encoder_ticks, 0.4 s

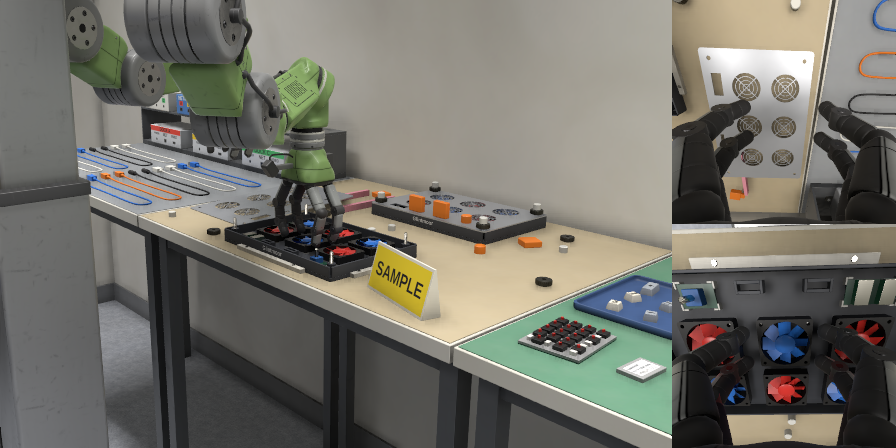R joints -33 -30 66 62 41 -122 -14, 377 -4 35, 0 -1 -100, 1 100 -1, 68, tips 18 -42 146, 18 42 146, -18 42 146, -18 -42 146. L joints 22 -16 65 63 120 148 8, 454 349 129, 0 0 -100, 0 100 0, 68, tips 19 42 147, 18 -42 147, -18 -42 146, -18 42 146. Torso joints 753. Base. Camera -411 -953 382, 65 72 -26, 75 -67 1
1668,1712,2799,2750,2519,665,1885,68,18,-42,146,18,42,146,-18,42,146,-18,-42,146,2300,1869,2791,2770,3409,3734,2135,68,19,42,147,18,-42,147,-18,-42,146,-18,42,146,753,0,0,2048

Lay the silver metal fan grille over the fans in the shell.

1787,1720,2868,2760,2625,569,1830,69,18,-42,146,18,43,146,-18,42,146,-18,-42,146,2299,1867,2803,2763,3402,3742,2129,69,19,42,147,18,-42,147,-18,-42,146,-18,42,146,748,0,0,2048
